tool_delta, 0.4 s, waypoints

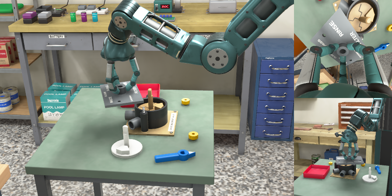R -100 475 1097, 0 100 0, 53 0 -85, 26, tips 0 -21 152, 18 10 152, -20 12 152. Base. Camera 1485, -2 43 90, 100 4 0

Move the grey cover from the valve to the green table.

R428486558500499467485t499523488i476487485m527477480 B500500500
